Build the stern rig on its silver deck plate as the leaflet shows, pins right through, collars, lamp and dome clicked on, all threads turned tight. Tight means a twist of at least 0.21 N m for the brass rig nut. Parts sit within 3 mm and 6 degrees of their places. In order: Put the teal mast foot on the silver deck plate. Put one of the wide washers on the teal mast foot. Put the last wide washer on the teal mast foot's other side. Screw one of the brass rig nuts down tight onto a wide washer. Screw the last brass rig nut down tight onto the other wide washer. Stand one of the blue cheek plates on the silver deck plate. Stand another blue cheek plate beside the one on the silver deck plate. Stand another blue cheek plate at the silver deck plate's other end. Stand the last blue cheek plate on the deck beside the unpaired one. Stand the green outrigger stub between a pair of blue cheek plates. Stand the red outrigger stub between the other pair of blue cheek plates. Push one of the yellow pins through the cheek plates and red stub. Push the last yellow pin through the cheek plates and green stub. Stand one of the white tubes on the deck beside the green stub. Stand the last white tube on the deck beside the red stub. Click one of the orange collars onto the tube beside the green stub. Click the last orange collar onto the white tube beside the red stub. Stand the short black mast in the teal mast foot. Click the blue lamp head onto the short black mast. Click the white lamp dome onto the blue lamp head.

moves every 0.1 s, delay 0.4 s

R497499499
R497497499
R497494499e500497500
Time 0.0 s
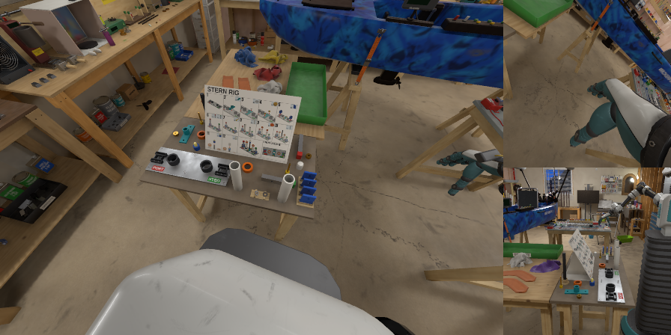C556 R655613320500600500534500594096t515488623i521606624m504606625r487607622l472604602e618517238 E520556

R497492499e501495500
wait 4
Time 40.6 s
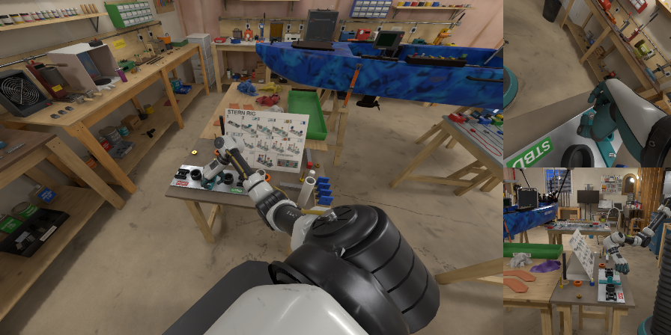C547 R460654364488599498416489446016t517525606i517569608m506543574r490541565l478539559e526618312 E459547

R556490468502476502500
R558493473501476502500
R559497485502477504500
R559502501503479508500
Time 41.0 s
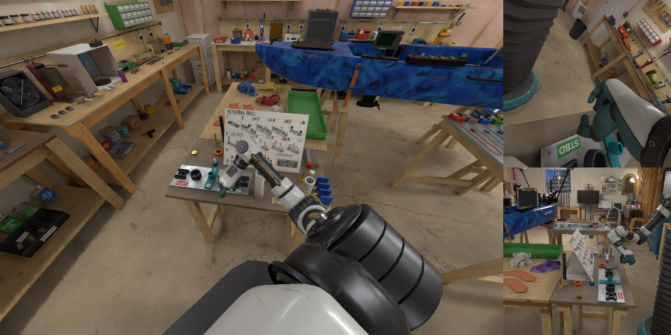C547 R478649351485599500432489427016t517525606i517569608m506543574r490540566l478539559e546617310 E459547

R556507517505483510500
R549512528507488511500
R541515531508491510500
R533517527508494508500
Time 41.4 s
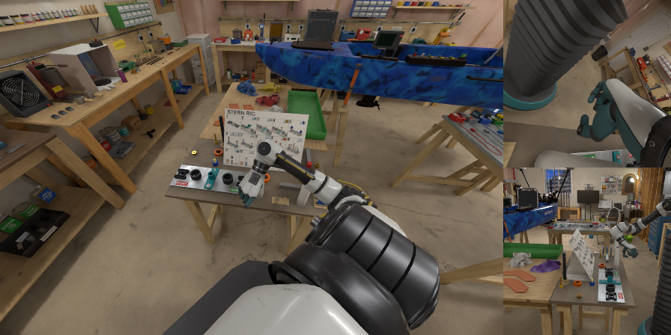C547 R501646341482598498460491409016t517525606i517569608m506543574r490540566l478539559e573602311 E459547

R523516519506496505500
R514514511504498503500
R506509504
R502504501501500500500
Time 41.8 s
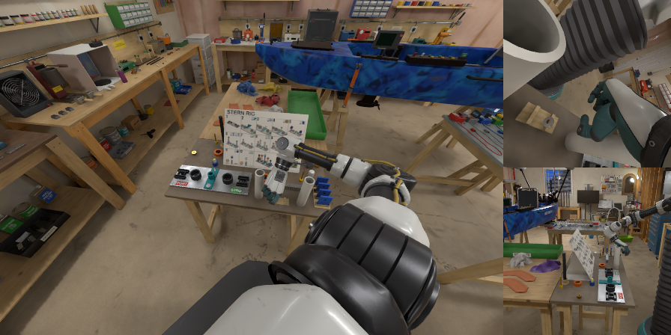C547 R521651350468595502479495402016t517525606i517569608m506543574r490540566l478539559e585585314 E459547

hold
hold
hold
hold
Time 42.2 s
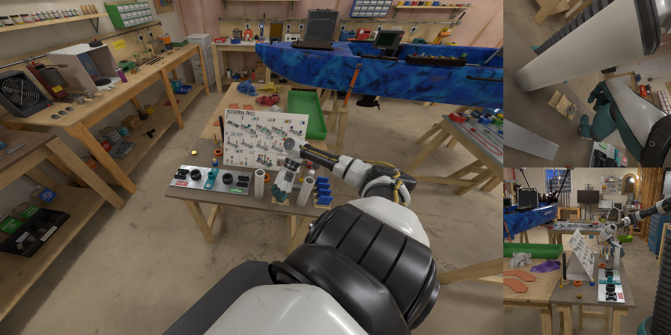C547 R528657356462592506483499401016t517525606i517569608m506543574r490540566l478539559e584586313 E459547

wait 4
R498499500
hold
hold
hold
R499507499504497500500
